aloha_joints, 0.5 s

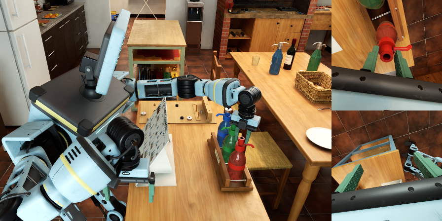R joints 132 57 -73 111 110 -115 -51, 421 -298 359, 0 -1 -100, -94 -34 0, 110. L joints 123 23 -84 47 89 -100 105, 667 255 252, 1 0 -100, 99 -16 1, 34. Torso joints 412. Base. Camera 699 -749 941, -31 80 -50, 93 37 2
[2.147, 0.400, -1.474, 0.825, 1.555, -1.742, 1.840, 0.31, 2.305, 1.002, -1.271, 1.929, 1.921, -2.013, -0.894, 1.00, 0.412, 0.000, 0.000, 0.000]

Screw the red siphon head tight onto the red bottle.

[2.146, 0.397, -1.470, 0.821, 1.553, -1.746, 1.749, 0.00, 2.305, 1.002, -1.271, 1.929, 1.921, -2.013, -0.894, 1.00, 0.412, 0.000, 0.000, 0.000]
